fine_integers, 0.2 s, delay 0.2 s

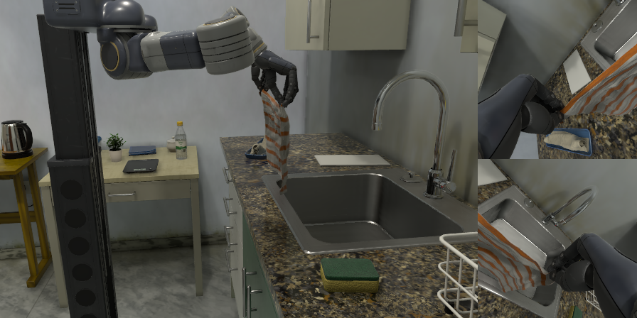R 472 -162 1194, 8 -17 -98, 100 0 8, 0, tips 15 44 124, 22 51 126, 4 48 125, -12 47 121, -28 49 110. L 473 134 1195, 7 31 -95, -100 0 -7, 0, tips 14 -45 122, 22 -52 126, 2 -49 127, -13 -46 122, -27 -49 109. Base. Camera 225 -1173 1334, 12 95 -27, 99 -13 -1
47173,-16171,119359,21058,20818,-887,0,1516,4411,12389,2244,5105,12591,449,4794,12459,-1241,4711,12133,-2788,4918,10953,47333,13416,119517,-20321,20097,2446,0,1370,-4549,12231,2208,-5190,12617,204,-4898,12651,-1283,-4644,12167,-2720,-4910,10940,0,0,0

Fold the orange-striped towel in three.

46300,-15850,119777,21008,20748,-831,0,1920,7577,10691,1833,2930,11590,464,3935,11972,-1241,4710,12135,-2781,4913,10953,46403,13796,119884,-20305,20057,2356,0,1970,-7333,10652,1860,-2965,11570,472,-3798,11990,-1282,-4716,12165,-2752,-4927,10936,-9861,2265,14
